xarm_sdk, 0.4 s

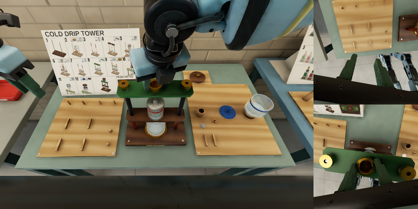R 442 4 292, 24 10 -96, 35 -94 -1, 39. L 416 321 295, 1 0 -100, -33 -94 0, 39. Base. Head 0 55. Camera 177 0 573, 57 0 -82, 0 -100 0
right.set_servo_cartesian([441.5, 3.9, 291.5, -179.4, -15.3, 20.5])
right.set_gripper_position(298)
left.set_servo_cartesian([416.2, 321.4, 295.1, -179.7, -0.5, -19.3])
left.set_gripper_position(305)
base.move(0.0, 0.0, 0.0)
head.move(-0.1, 55.0)

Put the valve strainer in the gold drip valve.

right.set_servo_cartesian([440.5, 3.5, 293.4, -179.3, -15.3, 20.5])
right.set_gripper_position(422)
left.set_servo_cartesian([416.5, 321.2, 295.3, -179.8, -0.5, -19.3])
base.move(0.2, 0.0, 0.0)
